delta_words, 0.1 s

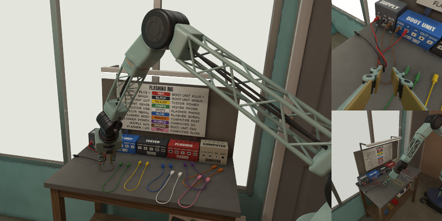R -284 633 1187, -17 82 55, 96 1 30, 28. Camera 694, 1 28 96, 100 -4 0

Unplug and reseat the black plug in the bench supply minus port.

R up 22 near 3 tipaway 0
